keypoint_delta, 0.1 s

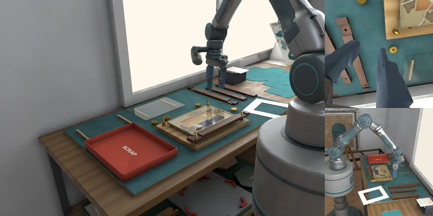R 196 453 1237, -8 100 -1, -96 -8 -25, 42. Base. Camera 557, -2 40 91, 100 6 0

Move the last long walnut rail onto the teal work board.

R497499440500501487496500518 B500500500
